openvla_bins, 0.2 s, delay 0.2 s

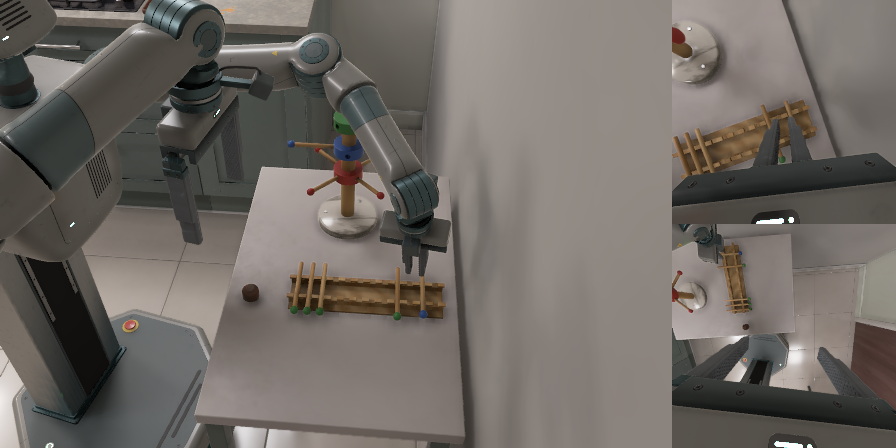R -170 -32 901, 0 72 69, -30 66 -69, 128. L 166 91 1343, 11 55 83, 96 16 -24, 16. Base. Camera 1082, 0 -72 -69

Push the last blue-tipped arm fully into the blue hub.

128 128 128 128 128 128 255 129 132 131 127 124 124 32 128 128 128
